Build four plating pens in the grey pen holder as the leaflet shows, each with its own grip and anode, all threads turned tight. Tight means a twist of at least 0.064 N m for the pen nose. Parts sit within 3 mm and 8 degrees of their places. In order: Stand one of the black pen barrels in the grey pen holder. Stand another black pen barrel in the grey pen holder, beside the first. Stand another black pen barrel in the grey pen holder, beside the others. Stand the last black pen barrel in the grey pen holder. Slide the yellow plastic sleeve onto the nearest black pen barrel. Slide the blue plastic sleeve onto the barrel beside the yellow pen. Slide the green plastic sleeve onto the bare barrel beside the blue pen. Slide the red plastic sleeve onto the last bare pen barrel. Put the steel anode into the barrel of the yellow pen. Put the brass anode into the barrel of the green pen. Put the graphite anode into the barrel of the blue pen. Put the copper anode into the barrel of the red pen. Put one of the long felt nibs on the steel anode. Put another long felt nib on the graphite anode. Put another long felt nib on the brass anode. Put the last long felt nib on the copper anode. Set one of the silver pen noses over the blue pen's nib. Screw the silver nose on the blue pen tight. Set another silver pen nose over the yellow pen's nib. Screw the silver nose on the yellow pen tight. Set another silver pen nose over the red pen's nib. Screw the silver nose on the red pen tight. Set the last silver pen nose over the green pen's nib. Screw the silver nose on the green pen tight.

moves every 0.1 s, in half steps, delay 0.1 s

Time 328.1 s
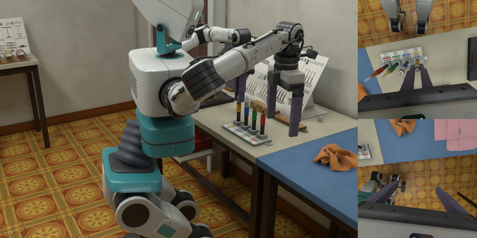C523 R573620525500600500526500403128e514570482 L559648655500600500462500593018e522591719

L500500500500604498500
L500500500500594500500
L500500498500576500510
L500500500500544500508
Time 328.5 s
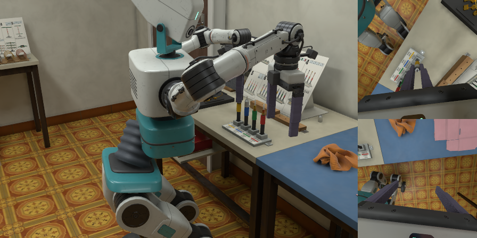C523 R573620525500600500526500403128e514571482 L559648655500600500537500593018e523594719

L500500500
hold
L500500500500494500500e498492500
L500500500500468500500e496488501
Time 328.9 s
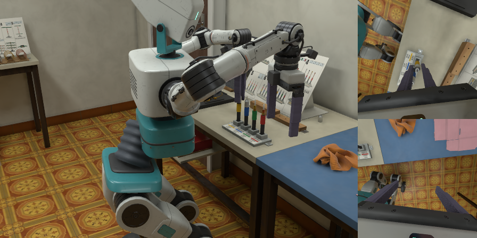C523 R573620525500600500526500403128e514571482 L559648655500600500554500584028e524595719

L500500500500438500500
L500500500500412500500
L500500500500398500500
L500500500500394500500e494482501
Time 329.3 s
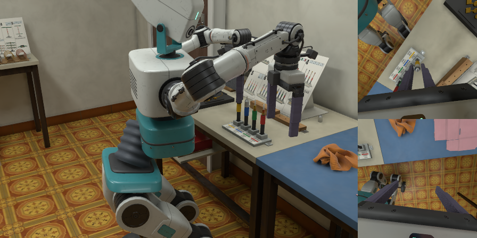C523 R573620525500600500526500403128e514571482 L560648655500600500505500600026e523592719

L500500500500392500500
L500500500500392500500
L500500500500392500500
L500500500500392500500e492480501
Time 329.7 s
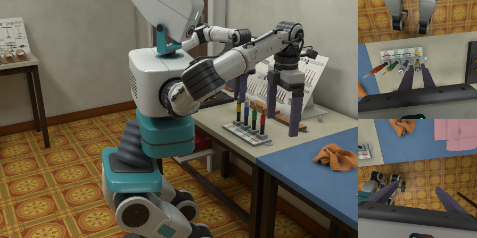C523 R573620525500600500526500403128e514571482 L559648655500600500439500579026e522589719

L500500500500392500500
L500500500500392498500
L500500500500392498500
L500500500498392500500e492480499
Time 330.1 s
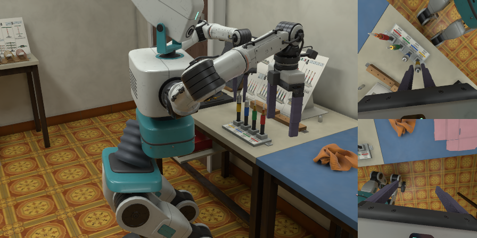C523 R573620525500600500526500403128e514571482 L560648655500600500400500509026e521585719

L500500500498392500500
L500500500500392500500
L500500500500392500500
L500498500500392500500e491476495
